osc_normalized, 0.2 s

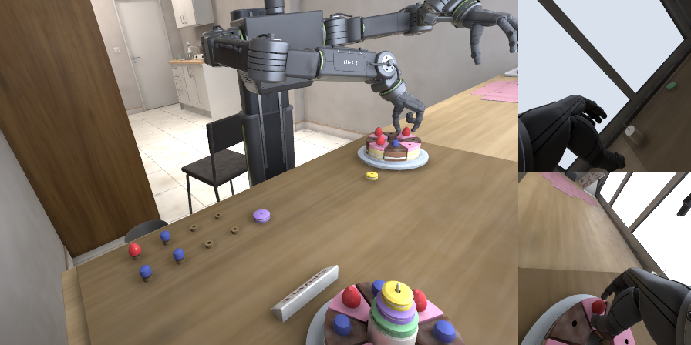R 431 213 86, -6 3 -100, 50 87 0, 16, tips 13 20 104, 13 59 105, 5 38 58, -8 34 51, -18 33 46. L 543 331 271, 37 2 -93, -93 -5 -37, 60, tips 13 -3 105, 17 -76 105, 4 -75 105, -10 -76 102, -23 -77 91. Base. Camera 1001 -426 369, -85 28 -44, 36 93 -11

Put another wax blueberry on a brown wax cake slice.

[0.012, -0.039, 0.144, -0.001, 0.000, -0.007, 0.57, -0.001, -0.015, 0.000, 0.000, 0.008, 0.000, 0.000, -0.001, 0.006, 0.001, 0.000, 0.006, -0.001, 0.000, 0.019, 0.000, 0.000, 0.000, 0.000, 0.000, 0.000, -0.48, 0.000, 0.000, 0.000, 0.000, 0.000, 0.000, 0.000, 0.000, 0.000, 0.000, 0.000, 0.000, 0.000, 0.000, 0.000, 0.000, 0.000, 0.000]
